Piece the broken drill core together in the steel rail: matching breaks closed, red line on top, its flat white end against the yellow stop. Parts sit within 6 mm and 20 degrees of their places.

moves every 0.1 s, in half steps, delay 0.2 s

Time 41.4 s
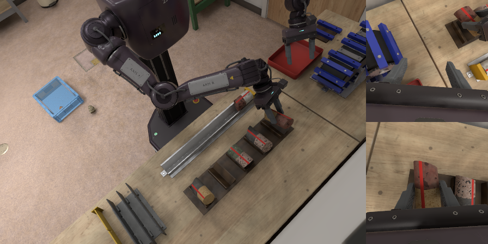C558 R550726378537581454440483422047e450675383 L578706426508582443401500487075e550639537

R480468516506466497500
R473478520506464497500 L497498501
R471486520506464497500
R467492519505466498500
R467494519505466498500
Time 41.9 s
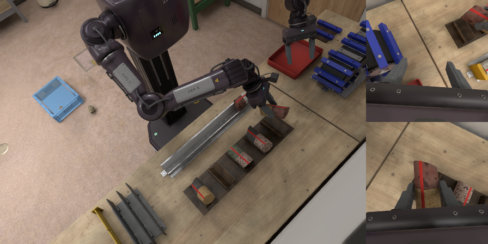C558 R545719383552581473469489406047e440674373 L578706426508582443401500487075e550639537

R466496516506464497500
R466496509506464497500
R464496503507466499500
R463498501506466501500
R463498496507464499500
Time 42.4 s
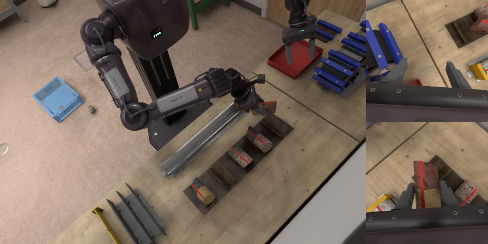C558 R537719386558582497502495400047e427675365 L578706426508582443401500487075e550639537

R464498492507464499500
R463498489506466501500
R462498486505466503500
R461498483505466503500
R459496483506466501500
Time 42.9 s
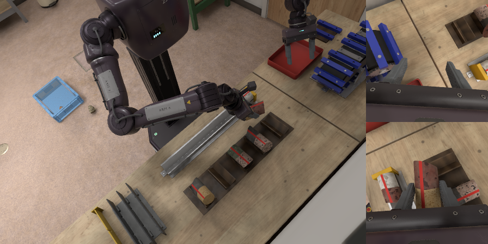C558 R527720384553582521535501406047e417673360 L578706426508582443401500487075e550639537

R456498481505466503500
R456498481505468503500
R471496486504480502500
hold
hold
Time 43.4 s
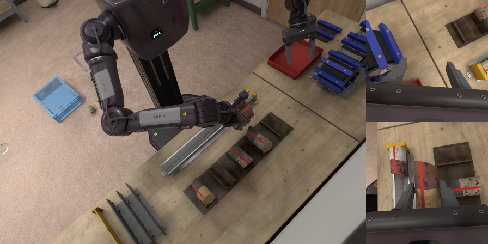C558 R517720379542582540562507422047e414668357 L578706426508582443401500487075e550639537

hold
R474506522507500504500e486490492
R447516547515500510500e470484488
R434524559519500515500e467494494
R438530560520500513500e472510501
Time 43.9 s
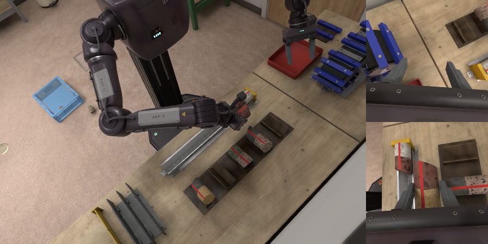C558 R513722383539581544563512423047e413666356 L579706426508582443401500487075e550639537

R459542551513500509500
R485548535506500506500
R501544523
R507534513
R507520508
